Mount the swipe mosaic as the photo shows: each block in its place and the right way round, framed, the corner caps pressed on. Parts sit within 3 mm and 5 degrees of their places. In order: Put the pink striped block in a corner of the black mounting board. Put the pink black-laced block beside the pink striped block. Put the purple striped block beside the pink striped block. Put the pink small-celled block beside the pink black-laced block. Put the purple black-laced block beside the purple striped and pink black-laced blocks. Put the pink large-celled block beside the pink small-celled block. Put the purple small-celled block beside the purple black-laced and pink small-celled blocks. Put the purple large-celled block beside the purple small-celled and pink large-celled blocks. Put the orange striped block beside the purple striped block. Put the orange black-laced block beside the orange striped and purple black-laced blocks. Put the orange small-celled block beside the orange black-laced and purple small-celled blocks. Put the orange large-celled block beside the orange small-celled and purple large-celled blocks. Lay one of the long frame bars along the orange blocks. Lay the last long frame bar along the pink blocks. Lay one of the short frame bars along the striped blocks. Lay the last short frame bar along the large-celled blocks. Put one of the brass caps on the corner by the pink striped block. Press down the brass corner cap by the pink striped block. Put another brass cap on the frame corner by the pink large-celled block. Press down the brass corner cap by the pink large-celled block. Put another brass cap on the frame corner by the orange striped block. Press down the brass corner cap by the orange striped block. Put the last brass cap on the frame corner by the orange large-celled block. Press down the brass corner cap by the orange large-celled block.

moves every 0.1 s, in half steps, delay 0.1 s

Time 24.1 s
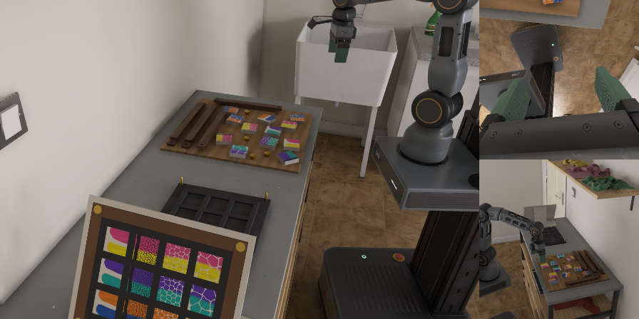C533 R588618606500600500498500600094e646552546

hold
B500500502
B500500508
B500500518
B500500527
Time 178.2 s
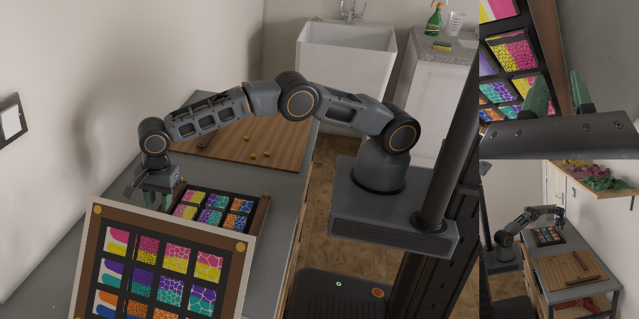C533 R456668462499600500403499524038e536601481

R526474598496500499500
R525480602496500501500
R525484602496500501500
R525488606496500501500
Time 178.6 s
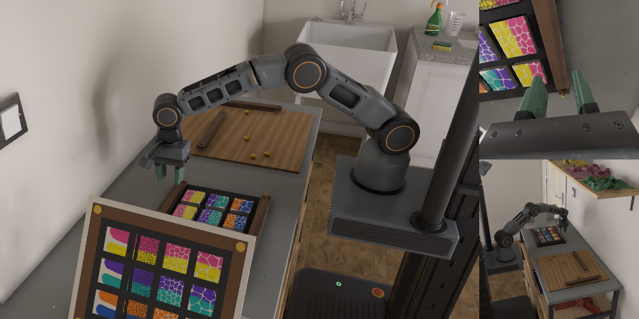C533 R461663483498600496403499525038e541587492

R525490606496500501500
R525492602496500499500
R525494602496500499500
R525496604496500501500
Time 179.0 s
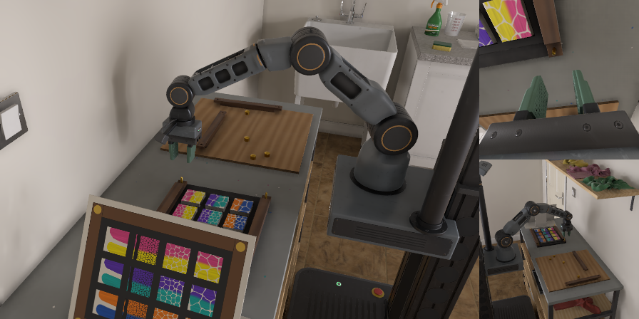C533 R466661506497600493403499524038e545580503

R525498604496500501500
R525498604496500501500
R525500602494500501500
R525500602
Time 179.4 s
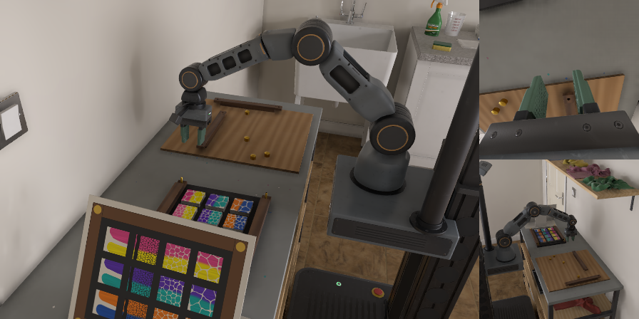C533 R471660529496599489403499524038e549578514

R525502606496500501500
R523504604496500501500
R523506602496500501500
R525506604496500499500
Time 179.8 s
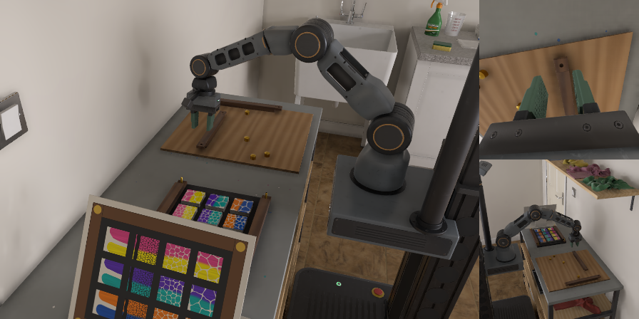C533 R477661551495599485403499524038e550580524

R527508604496500499500
R525512602496500501500
R523514600496500501500
R522516594496500501500
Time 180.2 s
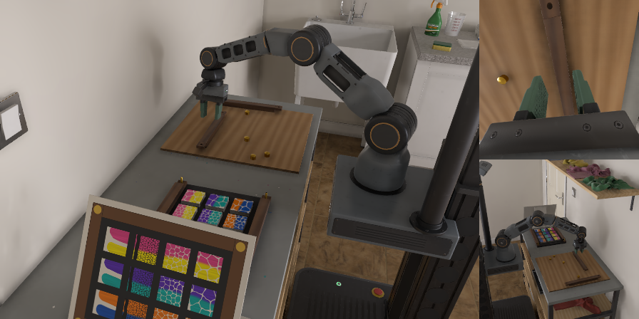C533 R482663574495598481403499524038e551587536

R518518577
R513516556
R508512533
R504506515
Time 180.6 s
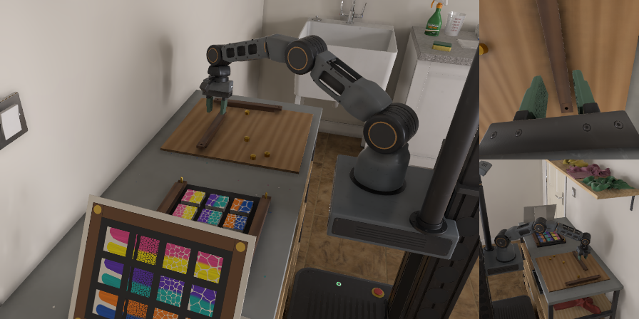C533 R486666589494598480403499524038e551597546

hold
hold
R500512500
R500524500
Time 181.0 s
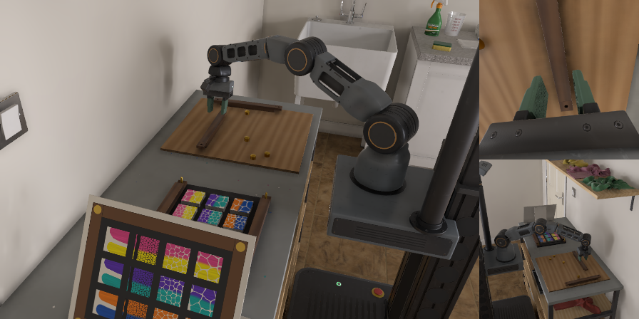C533 R486667590494598480403499524038e551599547

R500532500
R498534500
R498534500
R500530500500500500462
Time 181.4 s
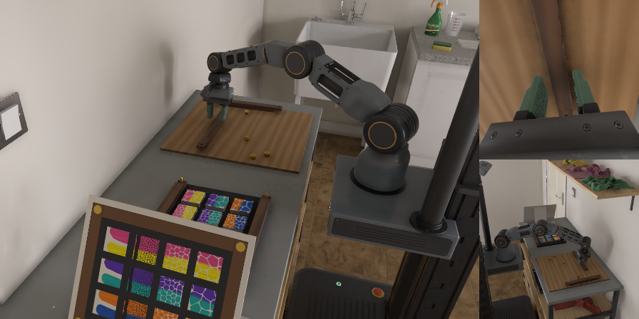C533 R486674590494598480403499524038e551601547

R500522500
R500512500
hold
hold
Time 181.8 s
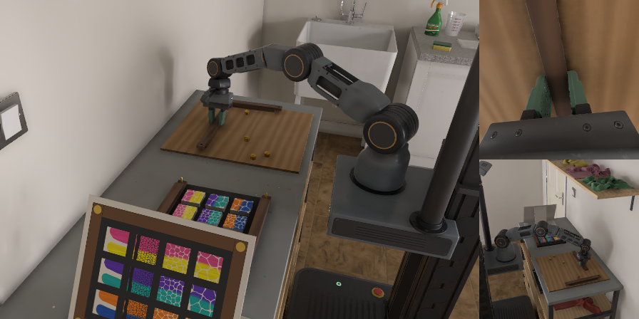C533 R486678590494598480403499524026e550604548

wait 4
R502502500
hold
hold
hold
R500460500
R501420496
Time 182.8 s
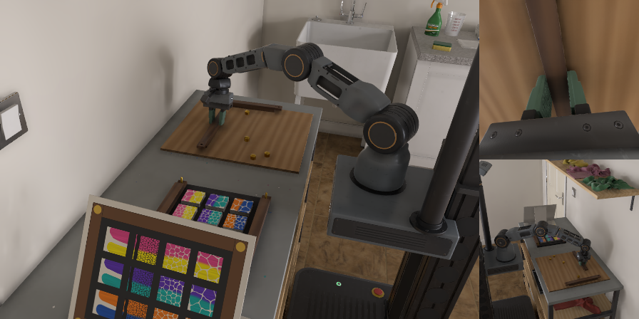C533 R486678590494598480403499524025e550603548

R500408482500502500500
R501424464500506500500
R498432439500510500500
R499438415500516500500
